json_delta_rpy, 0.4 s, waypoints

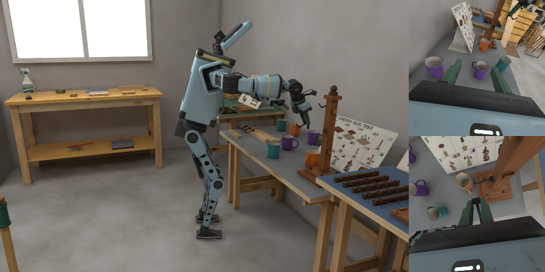R 477 -592 300, 43 13 -89, 26 -97 -1, 17. L 533 -4 246, 24 -92 -31, -97 -25 1, 66. Base. Camera -139 -2130 706, 5 95 -29, 100 -5 0

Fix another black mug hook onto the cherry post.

{"right": {"position": {"x": 25.5, "y": -73.9, "z": 22.8}, "rotation": {"roll": -0.4, "pitch": -0.1, "yaw": -0.1}, "grip": 0.00}, "left": {"position": {"x": 0.1, "y": 0.1, "z": -0.1}}, "base": {"forward": 0.0, "left": -0.2, "turn_left": 0.0}}
